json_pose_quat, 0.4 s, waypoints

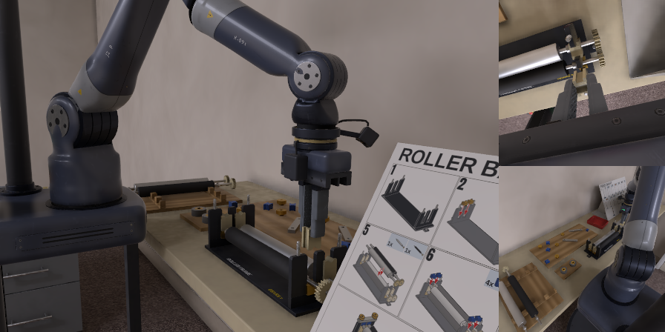R 311 -452 130, 0 1 -100, 0 -100 -1, 16. Base. Camera -94 -979 337, 48 86 -17, 87 -49 0
{"arm": {"position": [0.311, -0.452, 0.130], "rotation": [0.003, -1.000, -0.002, 0.002], "gripper": 0.016}, "base": [0.000, 0.000, 0.000]}

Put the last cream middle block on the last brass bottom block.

{"arm": {"position": [0.311, -0.451, 0.126], "gripper": 0.008}}
